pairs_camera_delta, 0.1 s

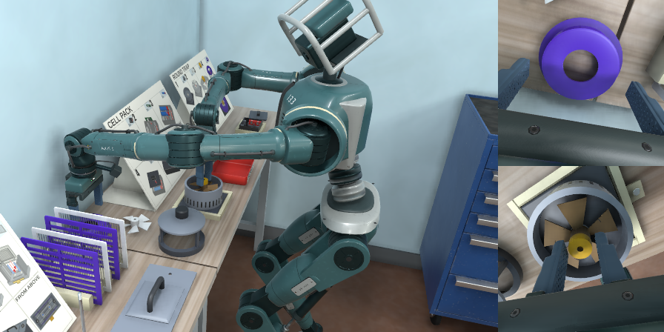R -136 39 1445, -7 88 46, 48 -38 79, 32. L -435 125 1290, -6 88 47, -21 44 -87, 110. Base. Camera 807, 7 -88 -47

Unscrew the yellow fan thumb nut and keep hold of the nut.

R: position x=+0 y=+0 z=-1 rotation rx=-1.6 ry=+23.5 rz=+11.9 | L: position x=+0 y=+0 z=+0 | base forward=+0 left=+0 turn_left=+0.0
